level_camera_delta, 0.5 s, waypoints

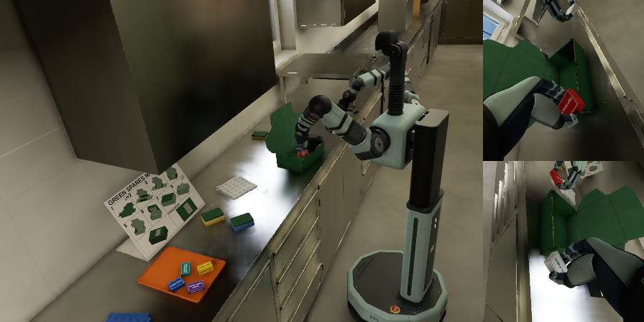R 382 948 1949, 0 100 7, -98 2 -19, 26, tips 13 21 105, 17 59 105, 3 59 105, -10 57 102. L 184 951 1737, -8 100 -3, -7 -3 -100, 37, tips 13 -14 105, 17 -64 105, 3 -63 106, -11 -64 102. Base. Camera 1975, -7 48 87, 99 14 0

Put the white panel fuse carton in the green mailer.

R418505497510461500485t500516495i500492498m500496499r500497499 L471505566498539510485t499482496i500507499m500509497r501503500 B500500500
